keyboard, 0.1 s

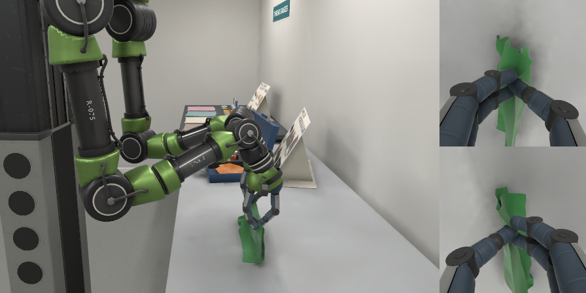R 102 429 923, -11 99 0, -99 -11 3, 0, tips 0 -5 145, 12 6 147, -12 4 146. L 103 429 1099, -12 99 1, 99 12 -1, 0, tips 0 5 145, 12 -4 147, -12 -5 147. Base. Camera 1351, 0 24 97, 100 -1 0

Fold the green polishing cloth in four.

R> d7 f7 j1 L> d8 f7 j1
